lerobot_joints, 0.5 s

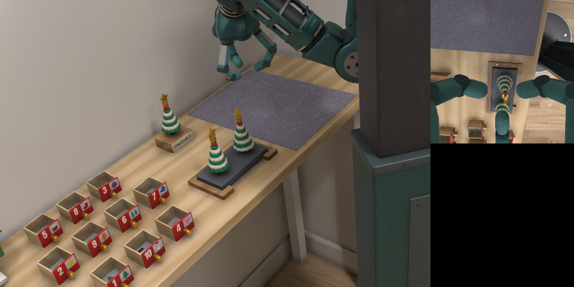R joints -69 2 134 -36 -107 -147, 246 243 1042, 4 -5 -100, -96 -26 -2, 40, tips 0 -29 137, 24 14 137, -24 14 137. Torso joints 813. Base. Camera -827 353 1592, 83 -1 -55, -13 -98 -17
{"j1.pos": -69.1, "j2.pos": 1.6, "j3.pos": 134.4, "j4.pos": -35.6, "j5.pos": -107.0, "j6.pos": -147.0, "grip.pos": 27, "thumb_x.pos": 0.0, "thumb_y.pos": -28.8, "thumb_z.pos": 136.6, "index_x.pos": 24.3, "index_y.pos": 14.0, "index_z.pos": 136.9, "middle_x.pos": -24.2, "middle_y.pos": 14.0, "middle_z.pos": 137.0, "t1.pos": 812.7, "forward.pos": 0.0, "left.pos": 0.0, "turn_left.pos": 0.0}

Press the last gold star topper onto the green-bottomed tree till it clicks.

{"j1.pos": -44.4, "j2.pos": -0.5, "j3.pos": 139.8, "j4.pos": -18.9, "j5.pos": -102.4, "j6.pos": -161.2, "grip.pos": 27, "thumb_x.pos": 0.0, "thumb_y.pos": -29.3, "thumb_z.pos": 137.3, "index_x.pos": 24.8, "index_y.pos": 14.1, "index_z.pos": 136.8, "middle_x.pos": -24.6, "middle_y.pos": 13.6, "middle_z.pos": 136.9, "t1.pos": 812.7, "forward.pos": 0.1, "left.pos": 0.0, "turn_left.pos": 0.0}
